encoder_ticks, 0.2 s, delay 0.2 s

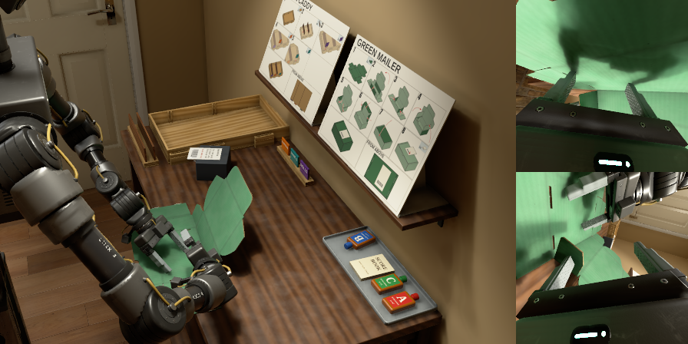R joints 28 33 -63 82 -34 25 86, 427 -52 883, 4 96 -28, -41 27 87, 110. L joints 22 29 -86 100 9 -40 41, 384 32 798, 49 -50 -72, 71 71 -1, 89. Torso joints 886. Base. Camera 131 -1293 1969, 30 78 -55, 93 -36 0
2368,2426,1327,2980,1663,2327,3032,110,2303,2378,1068,3190,2154,1589,2510,89,886,0,0,2048

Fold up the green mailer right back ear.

2386,2340,1310,2897,1668,2315,3013,110,2307,2377,1073,3177,2128,1602,2533,90,885,0,0,2048
